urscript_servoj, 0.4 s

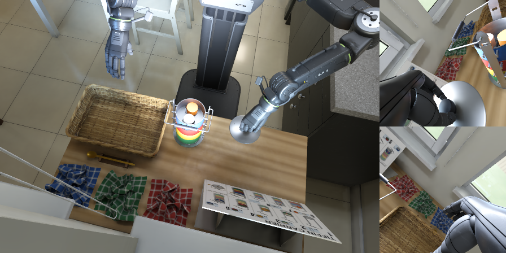R joints 119 70 -109 121 73 -69 55, 500 -271 397, 0 0 -100, 100 0 0, 81, tips 13 -10 103, 18 89 104, 3 90 105, -11 90 102, -24 88 86. L joints 100 50 -117 105 72 -35 31, 551 163 249, 1 0 -100, -82 57 0, 12, tips 13 -21 104, 13 -55 105, 6 -38 53, -9 -35 47, -18 -35 43. Torso joints 771. Base. Camera 976 18 1069, -42 -5 -91, -22 97 4
servoj([2.0782, 1.2132, -1.9035, 2.1107, 1.2758, -1.2053, 0.9602]) # right
rq_move(0) # right
set_thumb([0.013, -0.010, 0.103]) # right
set_index([0.018, 0.089, 0.104]) # right
set_middle([0.003, 0.090, 0.105]) # right
set_ring([-0.011, 0.090, 0.102]) # right
set_little([-0.024, 0.088, 0.086]) # right
servoj([1.7517, 0.8739, -2.0497, 1.8295, 1.2562, -0.6150, 0.5338]) # left
rq_move(216) # left
set_thumb([0.013, -0.021, 0.104]) # left
set_index([0.013, -0.055, 0.105]) # left
set_middle([0.006, -0.038, 0.053]) # left
set_ring([-0.009, -0.035, 0.047]) # left
set_little([-0.018, -0.035, 0.043]) # left
set_torso([0.771])
set_base([0.000, 0.000, 0.0000])

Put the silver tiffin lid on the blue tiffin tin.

servoj([2.0763, 1.2137, -1.9047, 2.1109, 1.2732, -1.2031, 0.9610]) # right
servoj([1.8711, 0.7677, -1.9795, 1.9428, 1.2710, -0.7764, 0.7312]) # left
rq_move(255) # left
set_thumb([0.015, -0.044, 0.096]) # left
set_index([0.017, -0.032, 0.096]) # left
set_middle([0.006, -0.037, 0.053]) # left
set_ring([-0.009, -0.036, 0.047]) # left
set_torso([0.772])
set_base([0.000, 0.000, 0.0001])
